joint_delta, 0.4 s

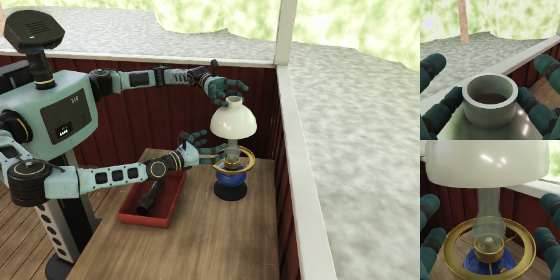R joints 89 25 -101 77 -125 -15 -55, 651 81 1081, 50 87 0, 87 -50 0, 90, tips 19 -53 131, 19 53 131, -19 53 131, -19 -53 131. L joints 80 54 -65 92 -101 18 -84, 689 168 1222, 82 -57 0, -57 -82 1, 78, tips 19 47 131, 19 -47 131, -19 -32 132, -19 32 132. Torso joints 666. Base. Camera 930 -636 1600, -31 78 -55, 93 37 0

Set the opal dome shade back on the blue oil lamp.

R508621492624494494488501t500500500i500501500m500500500r500500500 L416511490516449424508499t500500500i500500500m500511498r500489498 B500500500
